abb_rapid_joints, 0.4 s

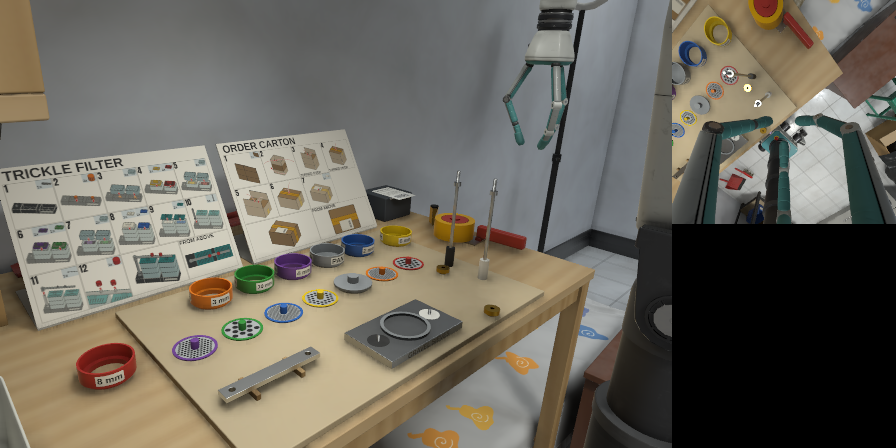R joints 8 112 -12 119 -73 76 8, 342 -399 1142, 0 1 -100, -96 -27 0, 40, tips 0 -26 200, 23 13 200, -23 13 200. Torso joints 482. Base. Camera -50 568 1301, 66 -68 -33, -71 -70 2
MoveAbsJ [7.5,111.5,-11.9,118.9,-72.7,76.5,7.7], vmax, fine, tool0;
g_MoveTo 39.9;
Set_thumb [0.0,-26.4,199.8];
Set_index [23.0,13.1,199.7];
Set_middle [-22.6,13.2,199.7];
Set_torso [481.8];
Set_base [0.0,0.0,0.0];

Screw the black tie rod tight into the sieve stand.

MoveAbsJ [7.7,111.5,-12.2,118.8,-72.7,76.5,7.6], vmax, fine, tool0;
g_MoveTo 40.0;
Set_thumb [0.0,-26.7,199.8];
Set_index [22.9,13.1,199.8];
Set_middle [-23.1,13.6,199.8];
Set_base [-34.7,0.9,10.5];
